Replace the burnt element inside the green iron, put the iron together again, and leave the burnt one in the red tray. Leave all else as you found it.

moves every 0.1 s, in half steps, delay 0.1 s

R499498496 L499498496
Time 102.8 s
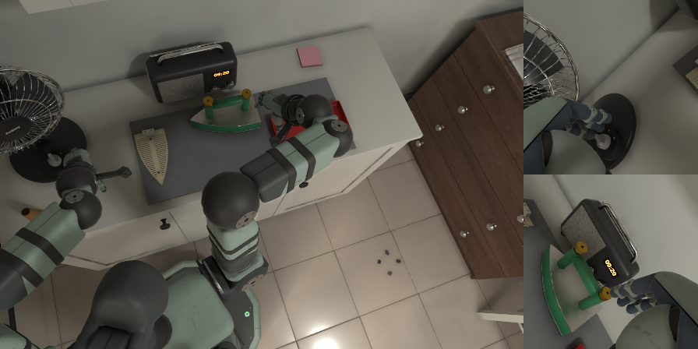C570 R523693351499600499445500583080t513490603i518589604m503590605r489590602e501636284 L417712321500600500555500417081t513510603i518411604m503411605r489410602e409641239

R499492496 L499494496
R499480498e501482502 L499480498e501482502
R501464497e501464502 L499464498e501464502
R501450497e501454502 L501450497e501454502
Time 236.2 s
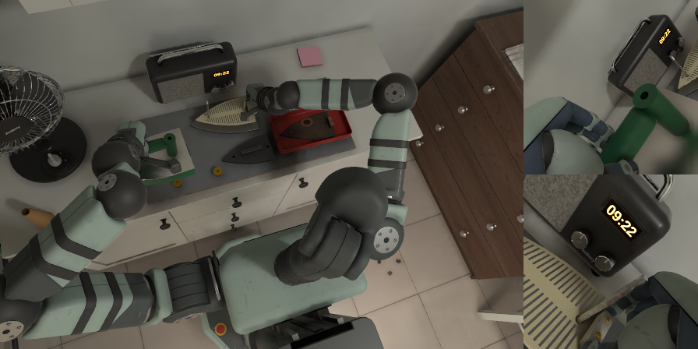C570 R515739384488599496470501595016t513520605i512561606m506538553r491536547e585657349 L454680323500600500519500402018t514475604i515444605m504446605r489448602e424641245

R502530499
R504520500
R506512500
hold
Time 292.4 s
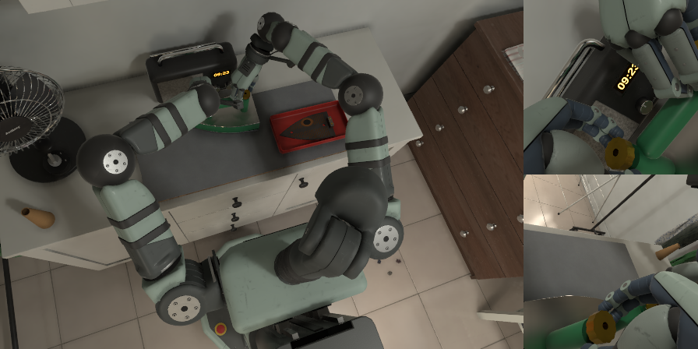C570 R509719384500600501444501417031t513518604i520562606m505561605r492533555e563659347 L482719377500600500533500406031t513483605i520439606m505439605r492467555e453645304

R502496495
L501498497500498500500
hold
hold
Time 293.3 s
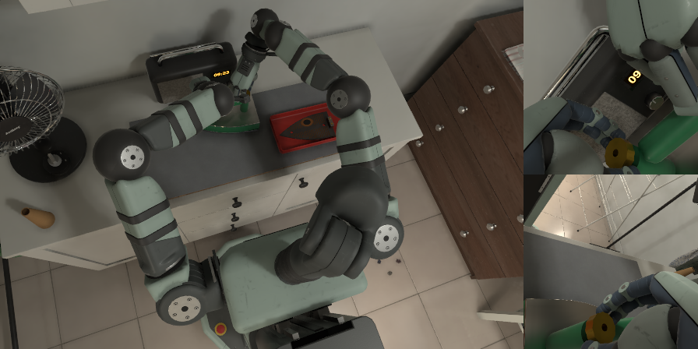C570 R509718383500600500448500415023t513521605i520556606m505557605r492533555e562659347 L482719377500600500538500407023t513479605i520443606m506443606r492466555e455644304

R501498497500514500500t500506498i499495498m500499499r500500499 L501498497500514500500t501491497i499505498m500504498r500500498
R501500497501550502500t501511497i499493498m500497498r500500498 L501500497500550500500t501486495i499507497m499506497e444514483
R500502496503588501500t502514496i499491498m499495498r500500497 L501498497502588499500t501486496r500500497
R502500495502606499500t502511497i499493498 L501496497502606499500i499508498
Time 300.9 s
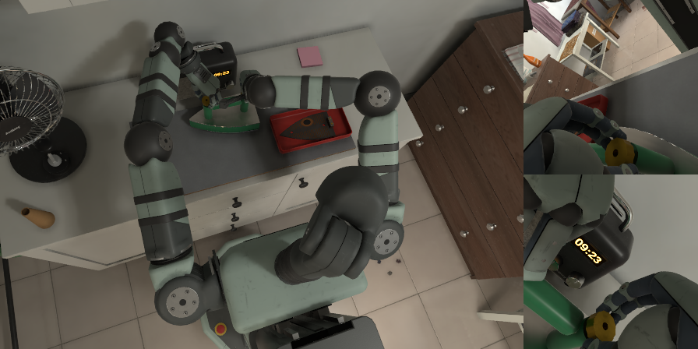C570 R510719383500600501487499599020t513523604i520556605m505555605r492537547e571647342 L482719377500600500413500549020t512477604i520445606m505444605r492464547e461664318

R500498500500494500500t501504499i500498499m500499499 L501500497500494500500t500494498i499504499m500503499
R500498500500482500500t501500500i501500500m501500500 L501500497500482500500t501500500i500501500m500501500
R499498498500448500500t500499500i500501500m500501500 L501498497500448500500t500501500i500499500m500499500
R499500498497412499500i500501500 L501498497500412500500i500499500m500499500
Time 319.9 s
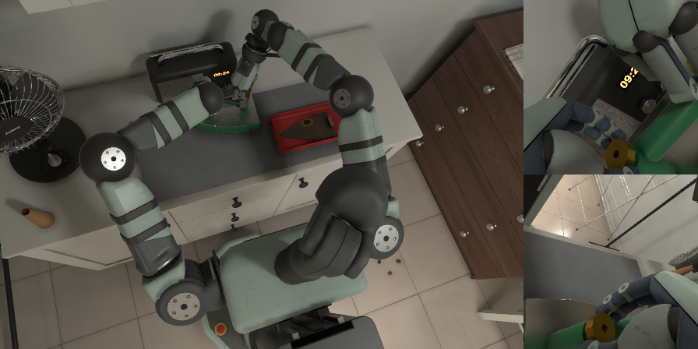C570 R509719383501600500446501416023t513520605i520556606m505555606r492534555e564658347 L482719377500600500523500403022t513479605i520444606m505444605r492467555e446651304

R501502497501588502500t501514497i499495499m500497498 L499498498500582500500t501490497i499505498m500504498r500500497
R503500497503606501500t502510498i499496499m500498499r500500497 L499498498500600500500t500489498i499505499m500505499
R503500497502608499500t502511498i499495499m500497499e601504502 L500498500502604499500t500489497i499506499m500506498r500500498
R501500497500610500500t503511497i499494498m500495498r500500498 L500498500502606499500t499490498m500505499r500500498
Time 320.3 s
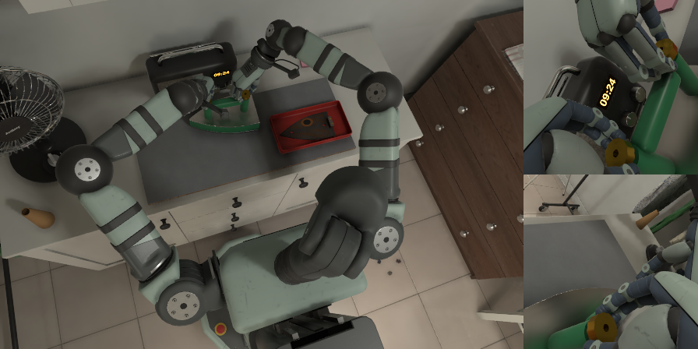C570 R510719383501600501407501464020t511523604i520556605m505556605r492534553e586655348 L482719377500600499465499406021t514478605i520445605m505445605r492466552e434656299

R501500497501610502500t504513497i499493498r500500498 L499498498502606499500r500500498
R501500497503610501500t504514496i499492498m500494498r500500498 L499498498502606499500t499489497r500500498
R501500497503610501500r500500498 L499500498500604500500t499487496m500505498r500500498
R500500496503612501500r500500498e459474492 L500500500501604502500t499486496i499507498m500506497r500499498
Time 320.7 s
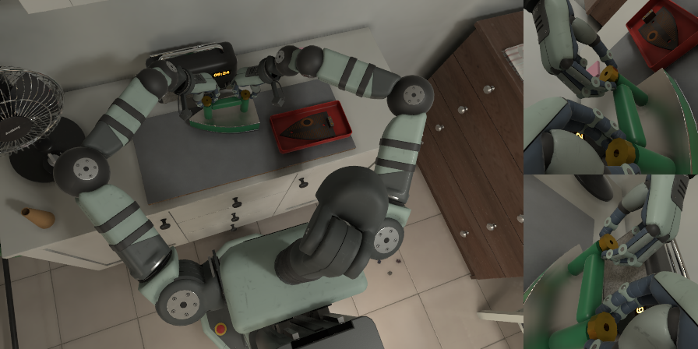C570 R510719383501600500410500543020t512524604i520556605m505556605r492534551e593653345 L482719377501600500409500458020t514478605i520444606m505445605r492466550e440658305

R501500497502612499500 L502500499501604502500t499486496i499508498
R501500497500610500500t504512497r500501498 L502500499502604499500m499507497r500499499
R499498498502604499500 L499500498500598500500r500499499
R499498498503568501500 L501500497501564502500t498487496
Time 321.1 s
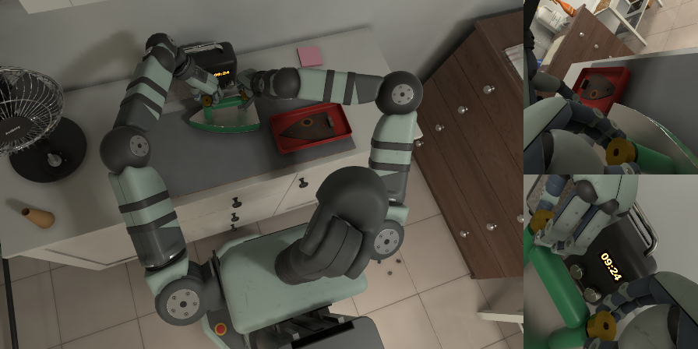C570 R510719383500600500468500595020t513524604i520557606m506556605r492534548e575647342 L482719377501600500405501532020t514477604i520444606m505445605r492465548e460663317

R499498498502526499500
R501498497t502511497i499492498m499495498r500501499 Li499509497r499499499
Rt502509498i499493498m499497499 L501500497
Rt501507498i499495498 Lt498491497i499507498m500505498
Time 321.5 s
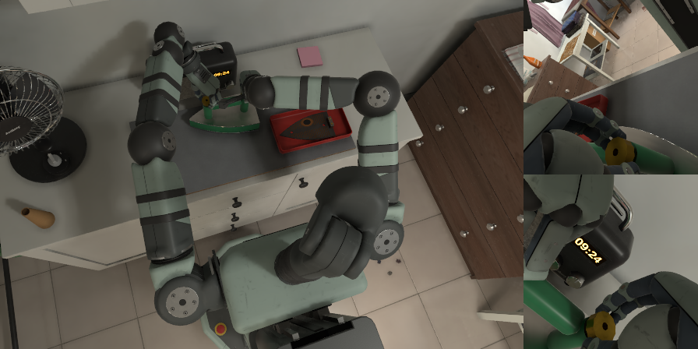C570 R510719383500600500488500599020t513523604i520556606m505555605r492535547e571646341 L482719377501600500413501549019t514476604i520444606m504445605r491464547e463665318

R501498497500494500500t500502500i499498500m501499500 L501500497499494503500t500497500i499502500m500502500r501500500
R501498497500482500500t500499500i499500500m501500500r500499501 L501500497499484503500t501500500i500499500m500499500r501501501
R499500498500448500500i500501500m501501500 L501500497500454500500t500501500
R499500498497412499500t500499500 L501500497500424500500i500499500
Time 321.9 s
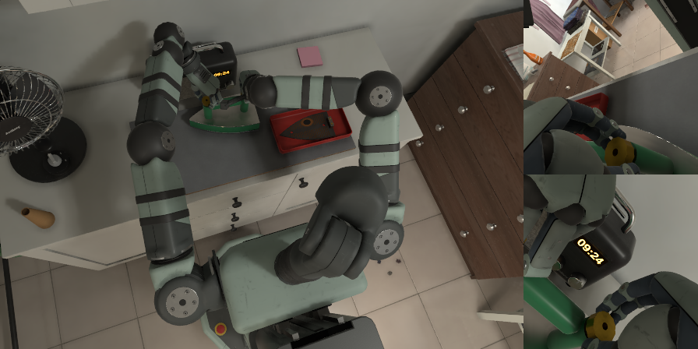C570 R510719383501600500478500598022t514522605i520558606m505556605r492535547e577647342 L482719378500600500409500542022t514478605i521443606m504443605r492464547e459662316

R500500496497394499500i500501500m500501500 L503498497500412500500t500501500m500499500
R501500497498388501500t500497500i500503500m500503500 L503496497500410500500t501503500i499497500m500497500e414494453
R499500498500390500500i500504500m500505500 L500494496500410500500t501504500i500496500m500496500
R497498499500390500500i500503500m500504499 L499498496500410500500
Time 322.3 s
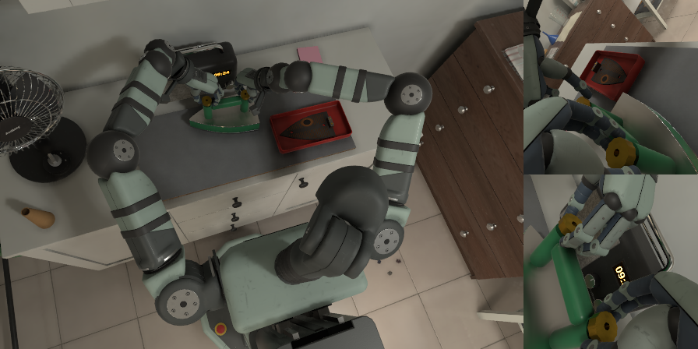C570 R510719383501600500417501555027t514520605i520560606m506559605r492535548e593653345 L483719377500600500402500479027t513481605i520441606m504441605r492465548e440659306

R499498498500388500500t499498500m500501500r500499503 L499498496500410500500r500500501
R499498498500388500500r500499505 L499498498500410500500t499500500i500499500r500501504
R499498498498388501500 L500498500500410500500i499500500r500501505e489496487
R499498496498388501500i500499500r500500504 L500498500500408500500m501500500r500501505
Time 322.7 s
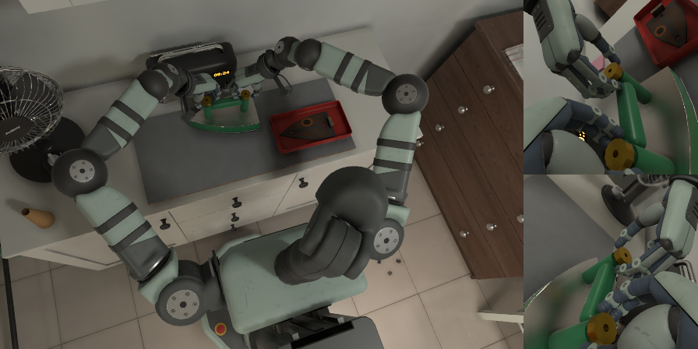C570 R510719383501600501403501478031t513518605i520562606m506561605r492534551e584655348 L483719377500600500435500424032t514483604i520438606m504439605r492466550e433658299

R500498496500390500500r500500503 L499498498500408500500t499500500r500500504
R500496496500398500500 L501498497500416500500e540480521
R502494495499434498500 L501498497500448500500
Rr500500501 L502498499501480502500
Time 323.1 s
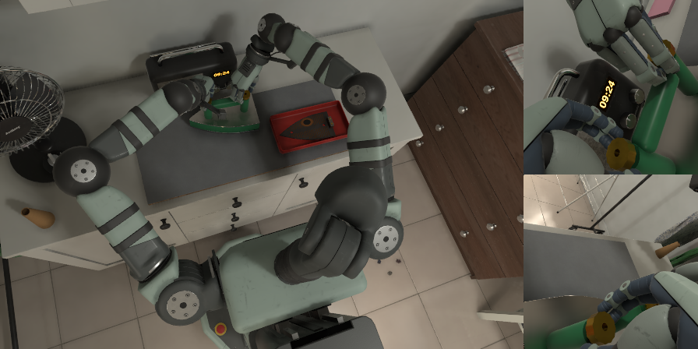C570 R509719383500600501445501417031t513517605i520561606m506561605r492534555e563659347 L482719377500600500492500400031t513483604i520438606m505439605r492466555e438655302

hold
L503498497500500500500
hold
R499500498500500500500t500502500i500497500m500498500 Lt500498500i500503500m500502500
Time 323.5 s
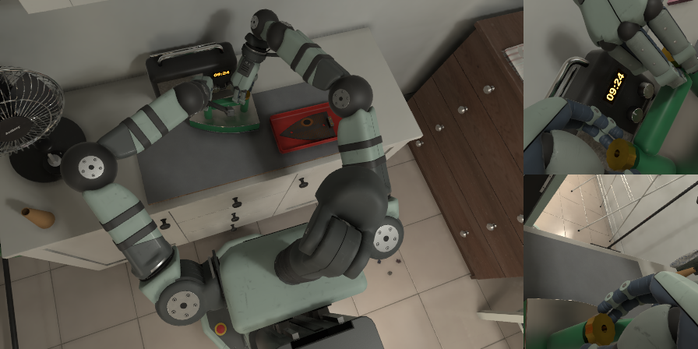C570 R510719383501600501448501414031t513517605i520561606m506561605r492534556e563659347 L482719377500600500496500400031t513483604i520438606m505439605r492466555e439654302

Rt500505500i500493500m500495500 Lt500495500i500507500m500505500
Rt500505500m500495500 Lm500505500
R503498497500502500500t500505500i500495500m500495500 L501500497500502500500t500495500i500506499m500505500
Rt500503499i500497499m500499499 Lt500498500i500502499m500504500
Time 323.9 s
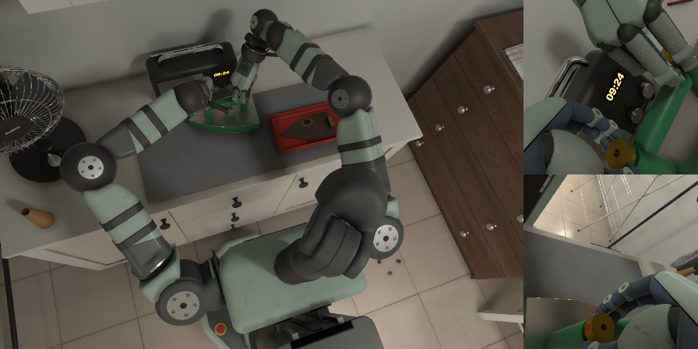C570 R509719383501600501448501414023t513521605i520556606m506556605r492534556e563659347 L482719377500600500495500400023t513479605i520443606m505443605r492466555e439654302

R501498497500506500500t501508498i499494498m500498499r500500499 L501500497500504500500t500495499i500505499m500502499
R501500497500514500500t501513496i499492497m499495497r500500497 L501500497500512500500t501490497i499507498m500504498r500500498
R503500497501550502500t501514496i499492497 L501498497500542500500t501486496i499509498m500506497
R503500497501588502500t502514496i499491497m500494498 L501498497500572500500r500500498
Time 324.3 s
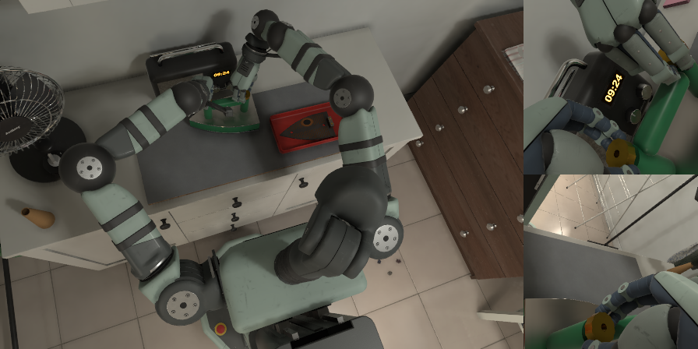C570 R509719383501600500440501420020t512522604i520555605m505555604r492534554e568657347 L482719377500600500487500401021t513478604i520445605m505444605r492466554e436655301

R503498497501606502500m500495499r500500498 L501498497502588499500t501486496i499509498m500507498r500500498
R502500495500610500500t504513497i498492498m500496499r500500498e603504502 L501498497502590499500r500500498
R502500495502610499500t505514496r500500498 L501498497502592499500r500500498
R502500495502610499500m500495498r500500498 L501500497501592502500
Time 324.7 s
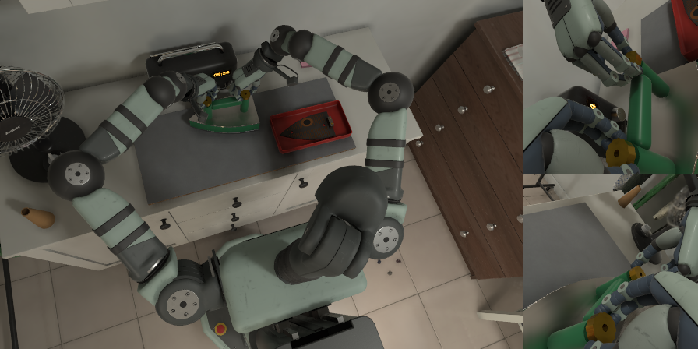C570 R510719383501600500401501484020t510522604i521555605m505555605r492534551e590656347 L482719377500600500431500427020t513477604i520445606m506445605r492466552e434659300

R502500495501610502500r500500498 L501500497501592502500r500500498
R502500495501612502500i498491498r500500498e495486493 L501500497500592500500
R500500496500612500500 L501500497499590498500
R500500496502610499500 L500500496502590499500t500486496r500499498
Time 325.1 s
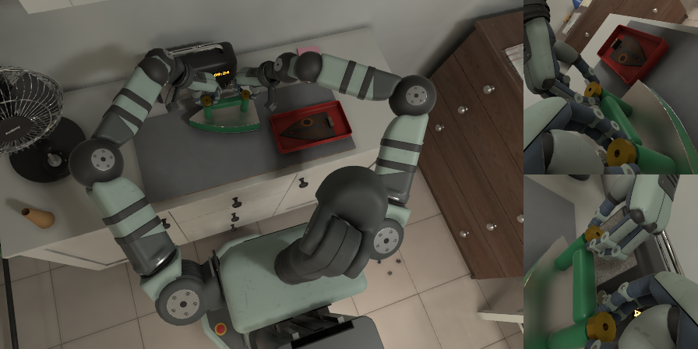C570 R510719383500600500421500561019t511524604i520556606m505555605r492534549e591652345 L483719377500600499401500486020t514478604i520445606m506445605r492466550e447659310

R500500496502610499500t505512497i498489497r500501499 L500502496502590499500
R499498496502604499500 L500502496500586500500
R499498496502568499500 L500500496499556503500
R499498496502526499500 Lt499486496r499499499
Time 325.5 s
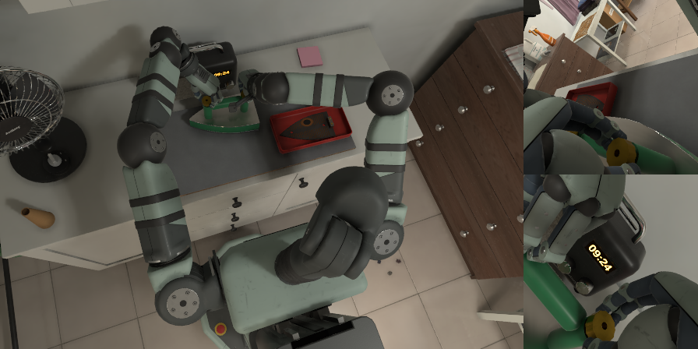C570 R510719383500600500483500599020t513523604i520556606m505555605r492535548e572646341 L483719377500600500411500546020t514477604i520445606m506445605r492465548e463664318

Rt502513497r500501499 L500500496500502500500
Rt501509498i499491497m500497499
Rt501507499i499493499m500498500 L500502496500498500500t499490497i499507498m500504498
R499498496500494500500t501502500i500498500m500499500 L500500496500494500500t500497499i500502499m500502499
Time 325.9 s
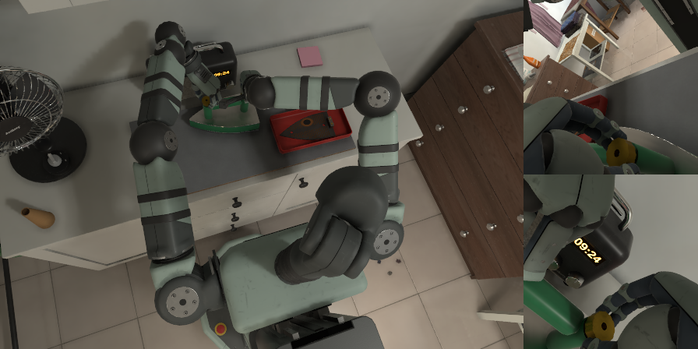C570 R510719383500600501488499599020t513523604i520556606m505555605r492536547e571646341 L483719377500600500413500550020t514477604i520445606m506445605r491464547e463665318

R501500497500482500500t501500500i500501500m500500499r500499501 L500500496500484500500t501500500i500499500m500499500
R501500497497446499500m500500499 L499500498500452500500t501500500
R499500496497412499500t500499500m500501500 L501500497500422500500t501500500i500499500m500499500
R499500496500394500500i500501500m500501500 L500498496500408500500t500501500i500499500m500499500
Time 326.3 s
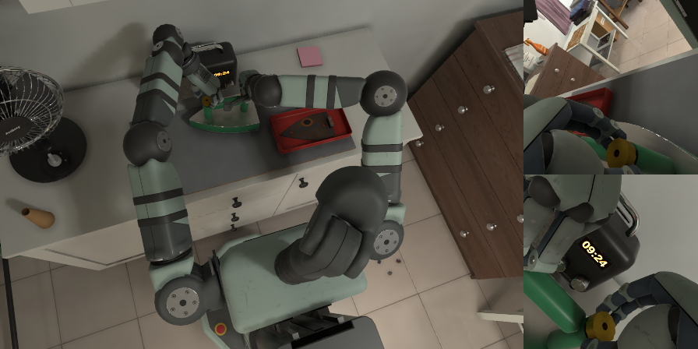C570 R510719383501600500462500593023t514522605i520558606m505556604r492535548e582648343 L483720377500600500404500527023t514479604i521443606m506444605r491464547e454660314

R499500498500390500500t499497500i500503500m500503500 L500496496500406500500t500503500i500497500m500497500e408502454
R499500498499388498500t500496500i499504500m500504500 L499496498500406500500t500505500i499494500m500495500r501501503
R499500498500388500500t500497500 L497498499501406502500i499496500m500496500r501502505
R499500498500390500500i500502500r500500501 L499498498500406500500t499502500r500502506
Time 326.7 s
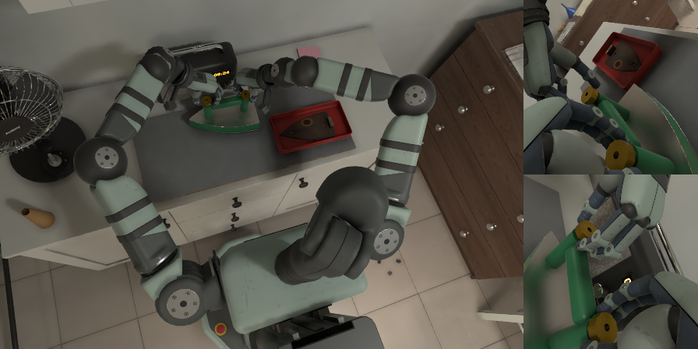C570 R510719383501600500407501537029t514518605i519561606m505560605r492535548e593654346 L483720377500600499409500459031t513483604i520439606m506440605r492465548e436661303

R502498499498390501500t499500500r500499504 L499496498502406499500t499499500r500501505
R499498498497388499500i501500499r500499505 L499498498500406500500
R499498496500388500500t499500500r500499505 L500500500500406500500r500500502e513488506
R499498496500390500500r500500504 L502500499500406500500
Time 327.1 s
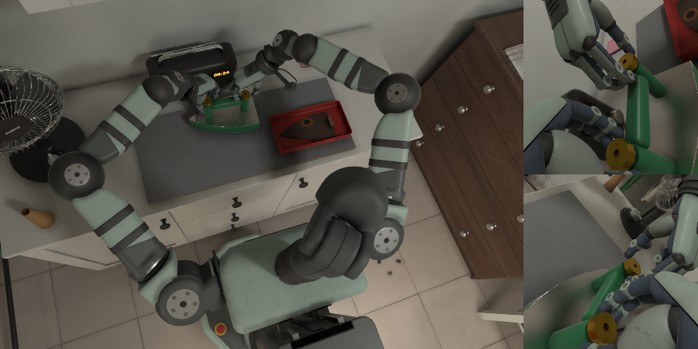C570 R510719383501600500409501459031t513518605i520562606m505561605r492534552e579655348 L482719377500600499455499411032t513483604i520439606m506439605r492466554e433659300

R500496496499396498500 L501500497500410500500r500500501
R502496495499434498500i500499500 L502496499502442499500
R502496495500476500500
L501498497
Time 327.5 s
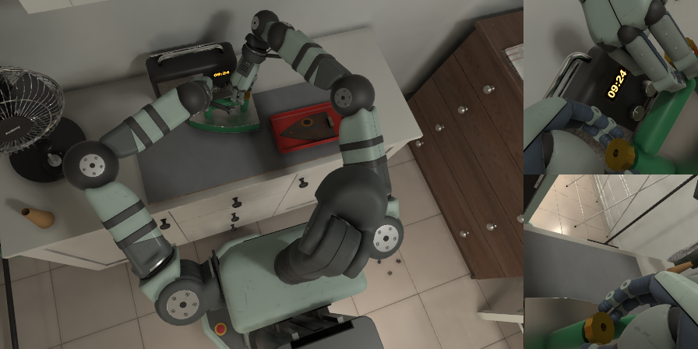C570 R509719383500600501448501414031t513518605i520561605m505561605r492534555e563659347 L482719377500600500505500400032t513483604i520439606m506439605r492466555e440655303

hold
Rt500502500i500499500m500499500 Lt500498500i500504499m499502500
R501500497t500505500i500496500m500496500 Lt500495500i500507499m499505500
R501500497500502500500i500496500 Lm500505500
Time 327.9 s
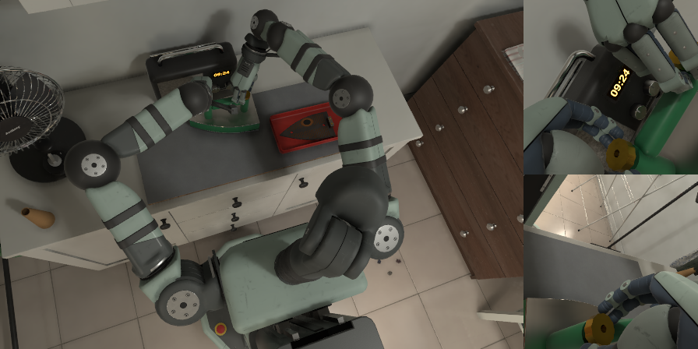C570 R509719383500600501448501414029t513519605i520560605m505560605r492534555e563659347 L482719377500600500505500400029t513482604i520441605m505440605r492466555e440655303

Rt500505500i500496500m500496500 L501500497498502501500t500496500i500504500m500505500
R501498497500502500500t500499500i500496500m500496500 Lt500499500i500499500m500501500
R500498496500504500500t500503499i500499500m501500500 L501498497500504500500t500495499i500502500m500501499r500500499
R500500496500514500500t500509498i499497499m500498499r500500499 L501498497502512499500t501491498i499504499m500503498r500500497
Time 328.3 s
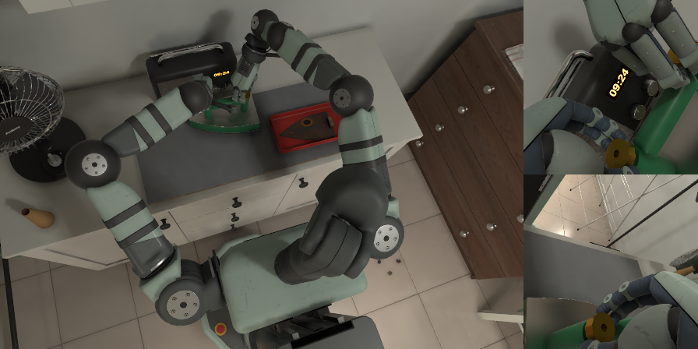C570 R509719383500600501447501415023t513520605i520556605m505556605r492534555e564658347 L482719377500600499504499400023t513479605i520443605m505444605r492466555e440655303

R503500497500548500500t501515496i499496498m500496498r500500497 L501498497500544500500i499505499
R503500497500584500500t501516496i499495499 L501498497500576500500t501490498i499506499m500505499e457530482
R503500497501602502500t502515496i499494499m500495499 L501498497502592499500r500500498
R500500496501606502500r500500498e602506504 L501498497502594499500t500491498r500500498
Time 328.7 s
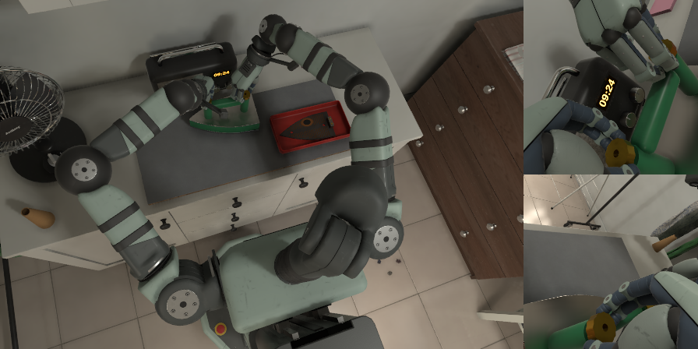C570 R510719383501600500417501445020t511523604i520556605m505555604r492534552e580655348 L482720377500600499466499406021t513478604i520445605m505444605r492466552e433659300

R500500496501606502500t504514496r500500498 L501498497503596501500r500500498
R501500497502606499500m500495498r500500498 L501500497503596501500r500500498
R501500497502606499500 L501500497500596500500t500490497r500500498
R501500497501606502500t505514496r500500498 L501500497500596500500t500488497i499506498r500499498
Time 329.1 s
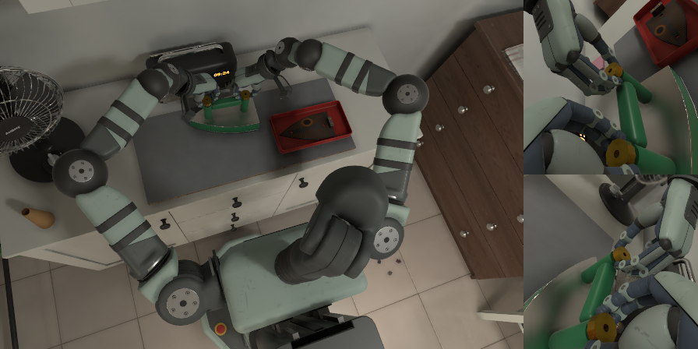C570 R510719383501600500402501519020t511523604i520556605m505555605r492534550e594655346 L483720377500600500414500450021t513478604i520445606m505445605r492466550e437660304

R501500497501606502500e472480494 L501502497500596500500t500487496i499507498m500505498r500499498
R501500497502608499500 L501502497500596500500t500486496
R499500498502606499500t504513497i499493498r500501499 L499502498500594500500r500499499
R499500498502600499500 L500500496500590500500
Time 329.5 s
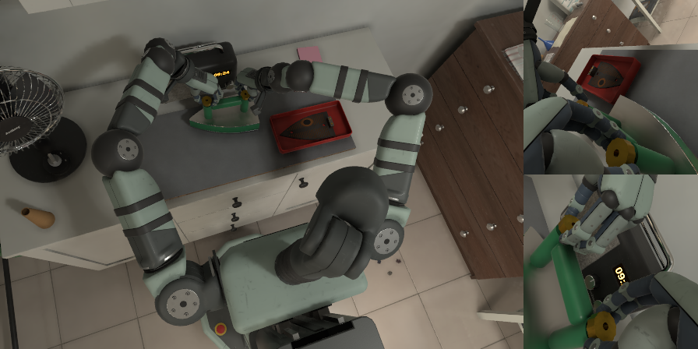C570 R510719383500600500444500583020t513524604i520557606m505556605r492534549e583649344 L483719377500600500402500517020t514477604i520445605m505445605r492465548e457661315

R499498498502564499500 L500500496500558500500
R499498498502526499500t502513497i499492498r500501499
hold
Lt499488497m500506498
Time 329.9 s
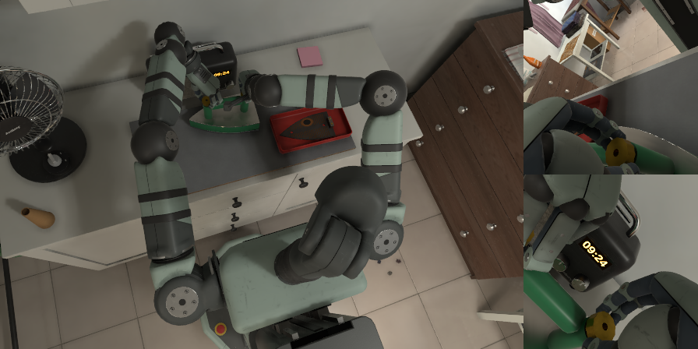C570 R510719383500600501479500598020t513523604i520556605m505555605r492535548e574646342 L483719377501600500413501550020t514477604i520444606m505445605r492464547e464665319

hold
hold
R499500498500494500500t501507498i499496499m500497499 L500500496501494502500t499493498i500504499m500503499
R499500498500482500500t500500499i500500501m500499500e521512509 L501500497500482500500t501500500i500499500m500499500
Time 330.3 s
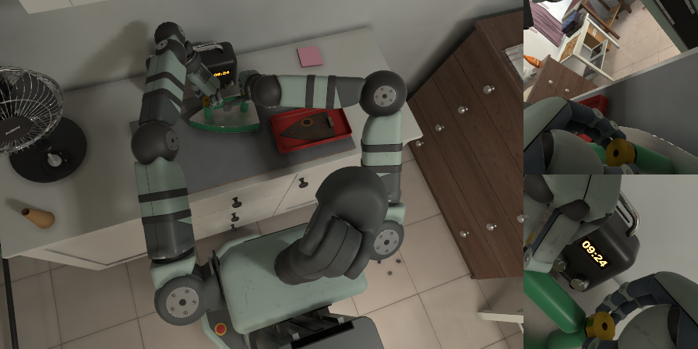C570 R510719383501600501477500597020t513523605i520556605m505555605r492535547e575646342 L483719377500600500412500548020t513477604i520445605m505445605r492464547e464664318

R501500497498448501500t500499500i500501500m500501500 L501500497500446500500t501500500
R499502498497416499500m500501500 L501502497500412500500t501500500i500499500m500499500
R499500496499398498500t500499500i500501499m500502500 L500498496500394500500t501500500i500499500m500499500
R499500496500394500500i500502500 L500496494500392500500t501501500m500498500e390512445
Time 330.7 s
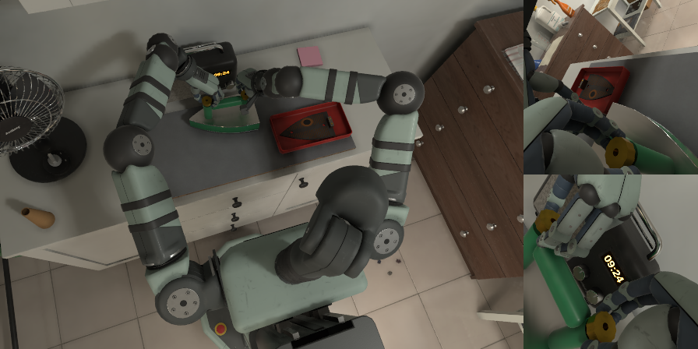C570 R510719383501600500431501572024t513521605i520558605m505557605r492535547e589651345 L483720377500600499400500494024t513480605i520443605m505444605r492464547e447659310

R499498498498394501500t500496500i500504500m500504500 L499494496500390500500t501503500i500496500m500496500
R502500499498394501500t500497500m500504499 L499496498501390502500
R502498499500394500500t500497500i500502500m500502500r500500501 L500498500500390500500t500502500
R501500497500394500500t500499500m500501500r500499504 L502498499502390499500i500498500m500499500r500501504e493496492
